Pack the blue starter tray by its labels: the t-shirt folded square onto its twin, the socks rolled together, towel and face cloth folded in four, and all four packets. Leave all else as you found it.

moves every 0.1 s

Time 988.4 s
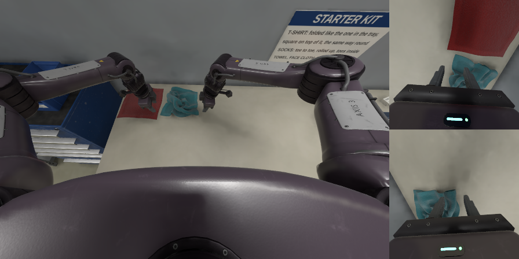C563 R509652365484598514502515401047e574556311 L439650362509598515497485599047e392554295 E500563

hold
R501499498 L501499499
hold
hold
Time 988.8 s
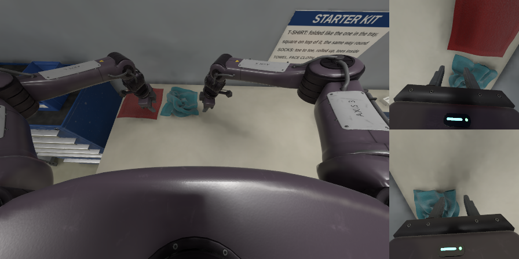C563 R509652365484598514502515401047e574556311 L439650362509598515496485599047e392554296 E500563

hold
R502500499
hold
R502499499
hold
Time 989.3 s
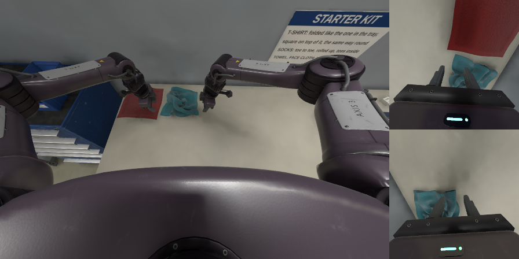C563 R509652365484598514502515401047e574556311 L439650362509598515496485599047e392554296 E500563

hold
R491499497500499500500e487498505 L501500501
R480500494 L503502504499500499500e510500509
R469502492499498499500 L504505507498500499500
